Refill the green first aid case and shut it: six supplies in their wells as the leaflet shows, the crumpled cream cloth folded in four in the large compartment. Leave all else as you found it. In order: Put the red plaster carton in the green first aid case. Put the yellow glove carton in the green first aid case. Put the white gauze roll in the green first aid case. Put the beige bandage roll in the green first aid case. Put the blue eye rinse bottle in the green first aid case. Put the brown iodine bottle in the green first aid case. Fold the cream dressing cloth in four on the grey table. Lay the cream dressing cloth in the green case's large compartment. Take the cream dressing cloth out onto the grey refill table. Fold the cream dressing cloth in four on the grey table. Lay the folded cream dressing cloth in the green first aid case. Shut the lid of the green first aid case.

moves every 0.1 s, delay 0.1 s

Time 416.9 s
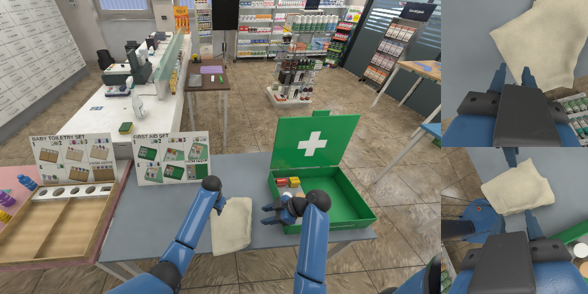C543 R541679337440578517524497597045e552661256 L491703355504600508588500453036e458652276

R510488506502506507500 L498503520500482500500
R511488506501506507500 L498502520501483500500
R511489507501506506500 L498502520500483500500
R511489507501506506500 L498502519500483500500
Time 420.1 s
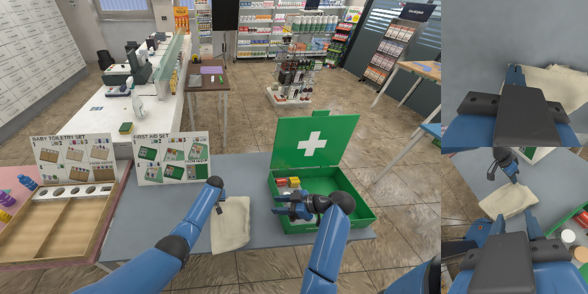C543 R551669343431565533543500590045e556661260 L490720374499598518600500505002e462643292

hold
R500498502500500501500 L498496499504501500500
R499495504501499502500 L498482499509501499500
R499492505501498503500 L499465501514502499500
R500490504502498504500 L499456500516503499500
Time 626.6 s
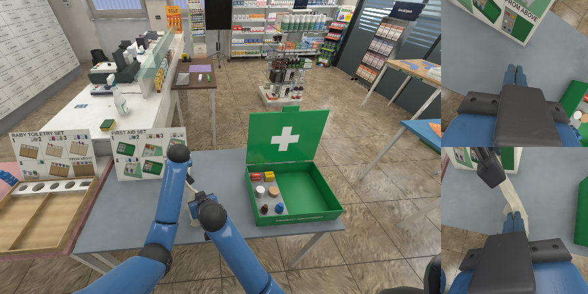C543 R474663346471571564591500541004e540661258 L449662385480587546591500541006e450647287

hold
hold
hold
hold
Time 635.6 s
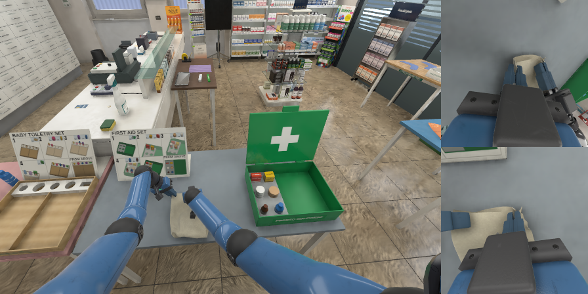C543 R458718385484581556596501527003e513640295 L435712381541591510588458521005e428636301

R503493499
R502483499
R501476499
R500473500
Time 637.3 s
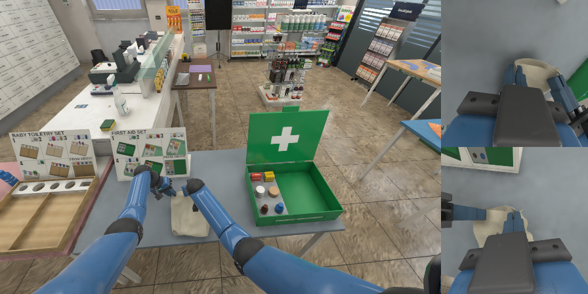C543 R457703385474581552590501543003e519645290 L435712381541591510588458521005e428636301

R500498501502483501500
R501498501501483501500
R500498500501483501500
R501498500501483500500
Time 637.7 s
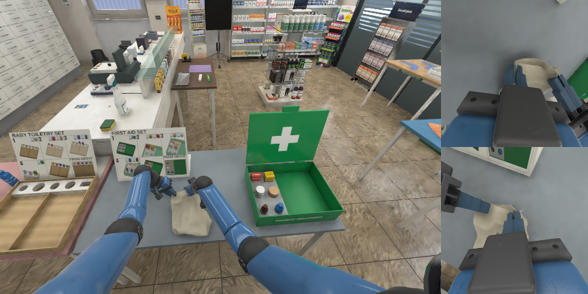C543 R456702385460580545577502564003e522646292 L435712381541590510588457521005e428636301

R501497500502483500500
R501497501502483501500
R502497501501483501500
R502497501501483500500
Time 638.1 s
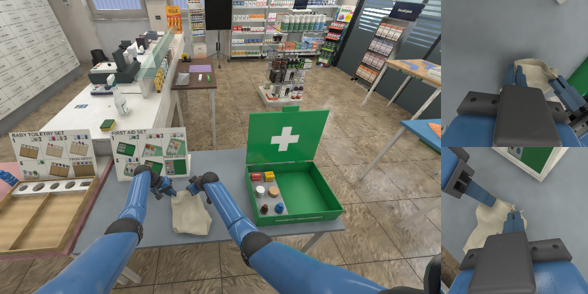C543 R456702385448578535558502581003e524644295 L435712381542590510588457521005e428636301

R502497500501484500500
R503497500502485500500
R503497500501488500500
R503497501501492500500
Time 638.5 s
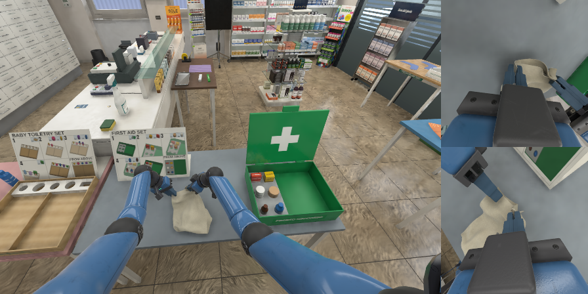C543 R456701384440577523537501593003e525641300 L435712381542590510588457521005e428636301

R503498502501496500500
R503498502
hold
hold
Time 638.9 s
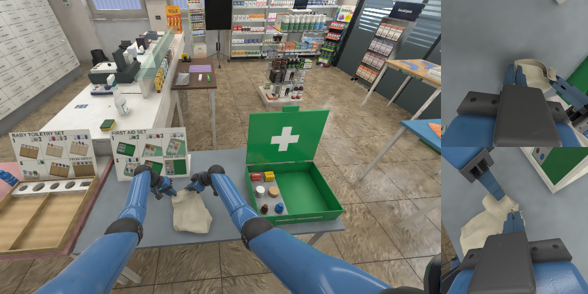C543 R455701384438576519530501595003e525639303 L435712381542590510588457521005e428636301

R504498501 L497500499
R505493501501502500500 L498494499504501502500
R506487502501505500500 L499486499509501503500
R507481501502507501500 L500479498512500504500
R508477499502508502500 L500474499515500505500
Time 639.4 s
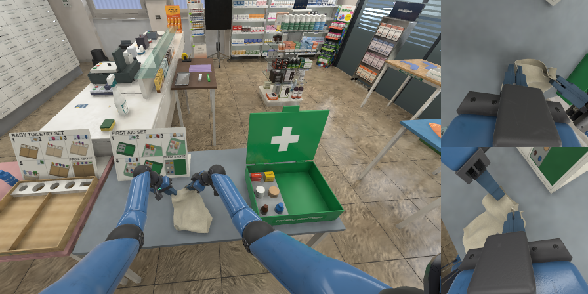C543 R456699384438575521533501594003e526641300 L436709381541590516589457518005e429641295

R508475499502509502500 L501472499517500505500
R509475500502510502500 L501471499517500505500
R509475501502510502500 L501470500517500505500
R508475501502510502500 L501470500517500505500
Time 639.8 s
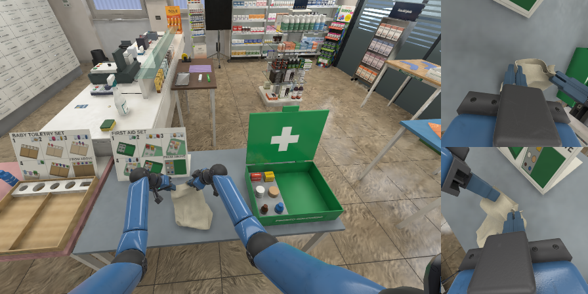C543 R458689384438572531545500589003e528647294 L437696382535586537591459508005e433650282

R508475501502510502500 L501469500517500505500
R509474501502510502500 L501467499518501505500
R510471500502510502500 L502464499518501505500
R510467501503511502500 L502461500517501506500
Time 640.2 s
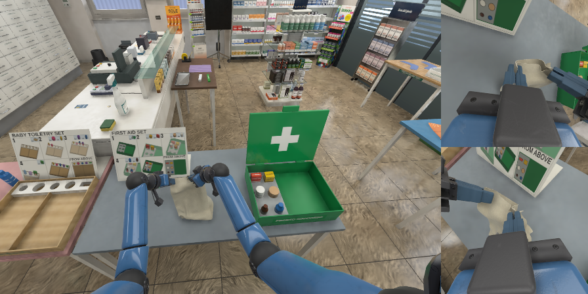C543 R461678384440569541557500582003e530650288 L438682382531575558593464497005e436655271

R511462502502511502500 L503456502516501506500
R512458503502511501500 L504451502515501506500
R512454504501510500500 L504448503513502507500
R512451505501509500500 L503448504510503507500
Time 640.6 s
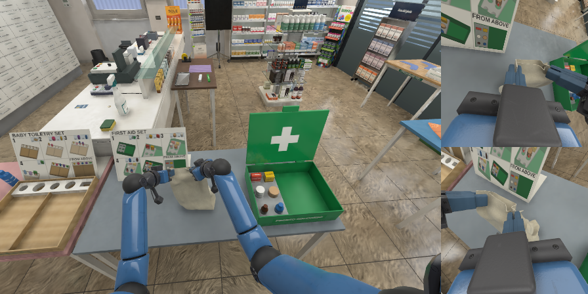C543 R464662384444565552569501572003e530651287 L441663382527561574595472488003e438657266

R513450506501508499500 L504448505506503506500
R513450507500507499500 L504449505503503506500
R513449507500506499500 L504449506501504507500
R513449507500506498500 L504449506501504507500
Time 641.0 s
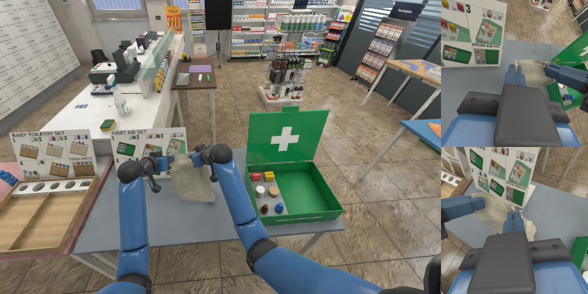C543 R467641386449564558576502565003e527647292 L444641384527555579596481480003e437655274

R513449507500506498500 L504449505501503507500
R513449507500506498500 L503449505501503506500
R513448507500507498500 L503448505502504506500
R513449507500507499500 L503449505502504507500
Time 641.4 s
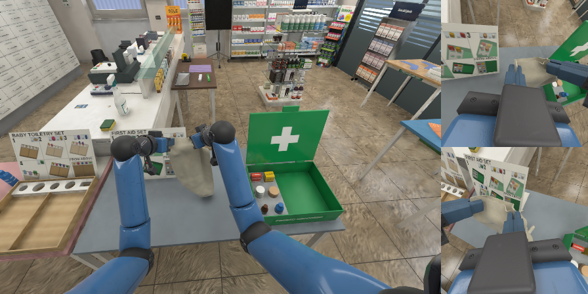C543 R471619389454564561580501559003e523638302 L448619387529556578596489473003e437646289

R513450506500506499500 L503451505501503507500
R513453506500506498500 L503454505501502506500
R512462505500505498500 L502463504501502505500
R509473504500504498500 L499474502500501505500
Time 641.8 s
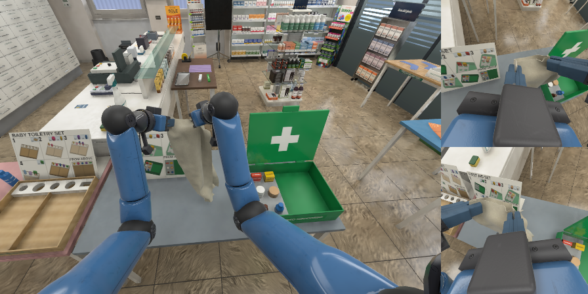C543 R474598391458564565585502553003e518626313 L451598389530556577594496467003e437634304

R507486502 L497486501
R506494501 L495495500500499502500
hold
hold
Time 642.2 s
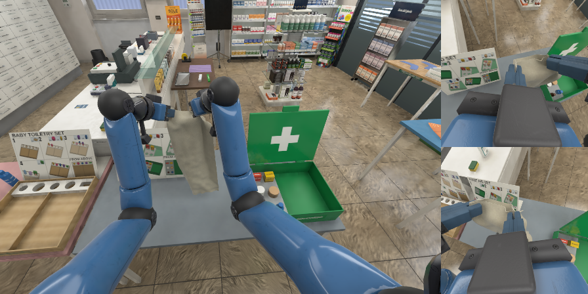C543 R475591392460564565586501551003e517621316 L452591390530557577594499465003e437628309

hold
hold
hold
hold
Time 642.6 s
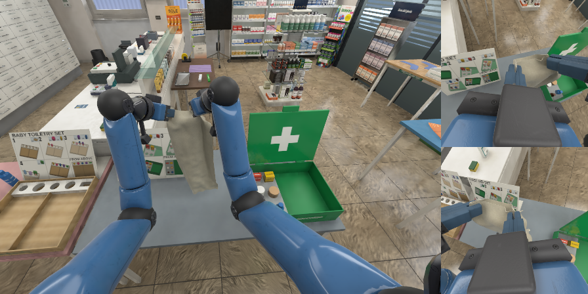C543 R475591392460564565586501551003e517621316 L452591390530557577593499465003e437628309

hold
hold
hold
hold
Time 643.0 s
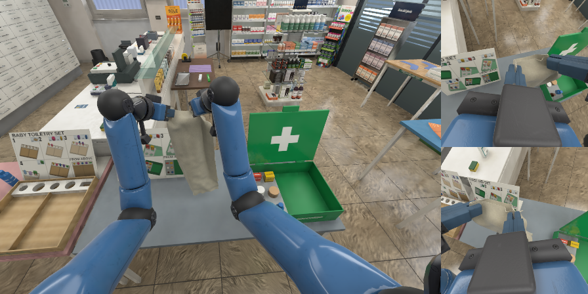C543 R475591392460564565586501551003e517621316 L452591390530557577593499465003e437628309

hold
hold
hold
hold
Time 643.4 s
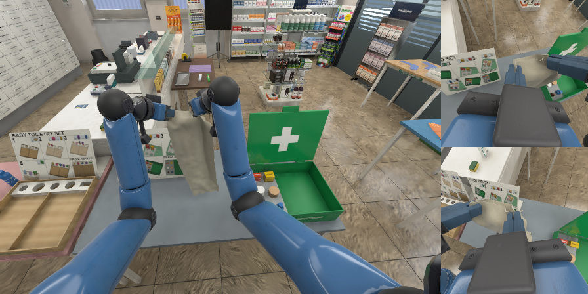C543 R475591392460564565586501551003e517621316 L452591390530557577593499465003e437629309

hold
hold
hold
hold
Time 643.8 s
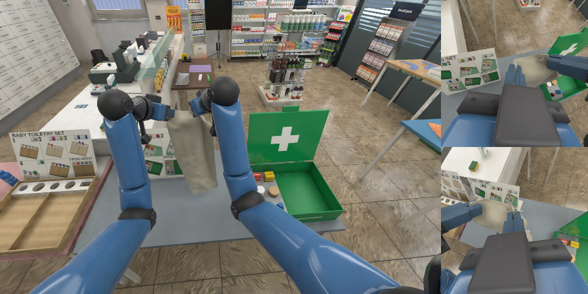C543 R475591392460564565586501551003e517621316 L452591390530557577593499465003e437629309

hold
hold
hold
hold
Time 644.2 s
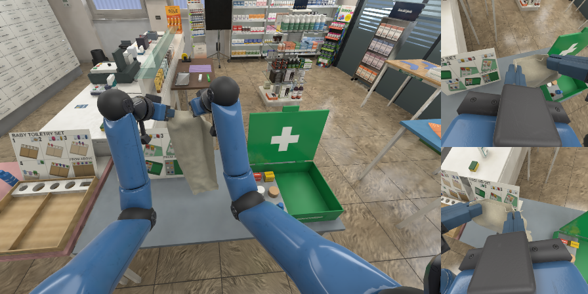C543 R475591392460564565586501551003e517621316 L452591390530557577593499465003e437629309

hold
hold
hold
hold
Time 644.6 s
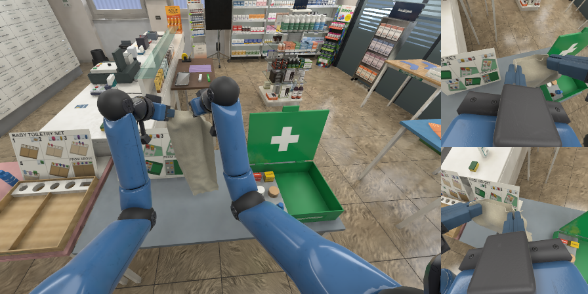C543 R475591392460564565586501551003e517621316 L452591390530557577593499465003e437629309

hold
R504500501 L497500500
R502500501 L498500500
hold
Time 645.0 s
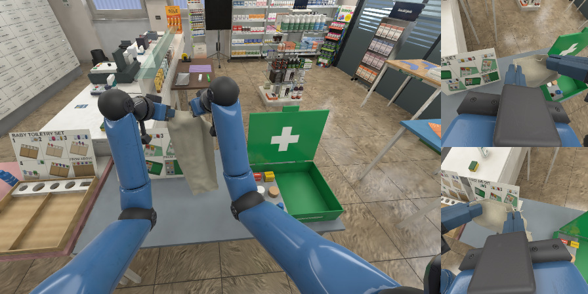C543 R475591392460564566586501551003e517621316 L453591390530557577594499465003e438628309

hold
R503499500
hold
hold
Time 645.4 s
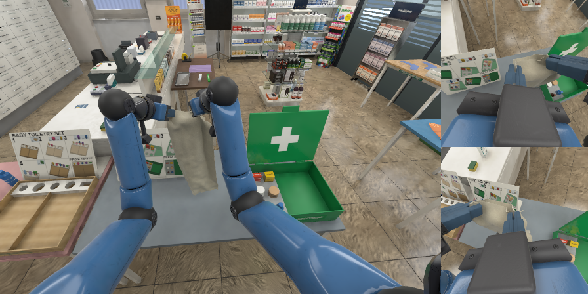C543 R475591392461564566586501551003e516621316 L453591390529557577594499465003e438628309

hold
hold
hold
R514499498503501501500 L509500497502499501500
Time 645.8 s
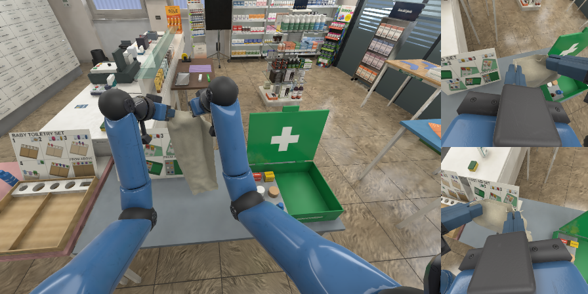C543 R475591392461564566586501551003e516621316 L453591390529557577594499465003e438628309

R526499496506501503500 L522500495503499500500
R537499494508501504500 L532500493504500500500
R540499493508501504500 L537499492504500500500
R535500494507501503500 L532499493504499500500
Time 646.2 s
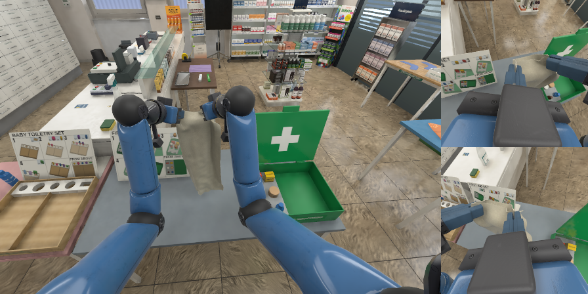C543 R485591390458556571586501550003e523627314 L463591388530553579594500465003e444631307

R525500496505501502500 L522500495503499500500
R512500498503500501500 L509500498
hold
L497500500500500500500
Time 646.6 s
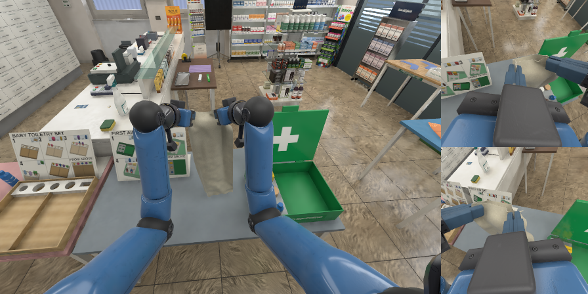C543 R493591388456550574586501551003e530633311 L471591387530550581594500466003e450633305

hold
hold
R503496500 L500498499
R502491500e499492500 L499492499e500493500
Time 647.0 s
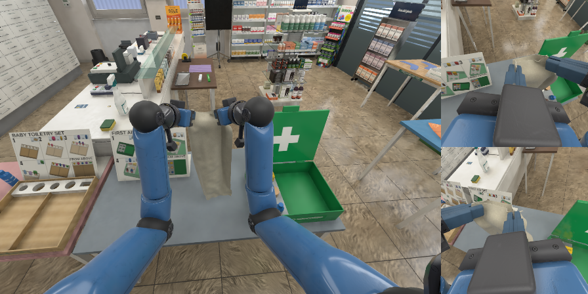C543 R494591388456550574586501551003e530633311 L471591387530550581594500465003e450633304

R501484501e500484499 L498484500e500484499
R501478500e500478500 L498478500e500478500
R501473499e499475503 L498474499e500476503
R502474500e499476503 L499474499e500476503
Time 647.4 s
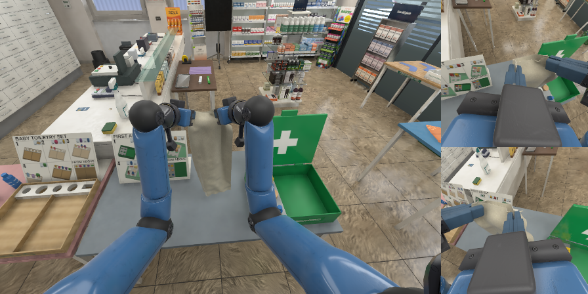C543 R494590388456550574586501551003e530634311 L471590387530550581594500465003e450634305

R502477500e499478501 L499477499e500478501
R502479501e500480500 L499480500e500480499
R502479501e499480500 L499480500e500480499
R501479500e499479500 L499480500e500480500
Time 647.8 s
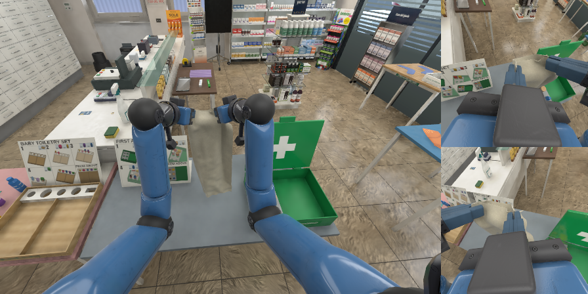C543 R494589389456550574586501551003e530633312 L471589387530550581594500465003e450633305

R501480500e499480500 L498480499e500480500
R501481500e500481499 L498481499e499481499
R502485500e501483496 L499485500e499484496
R502492500e501490496 L499493500e499491496
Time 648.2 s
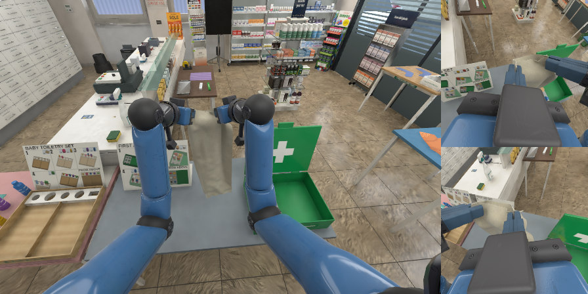C543 R494590389456550574586501551003e530633312 L471589387530550581594500465003e450633305

hold
hold
hold
hold
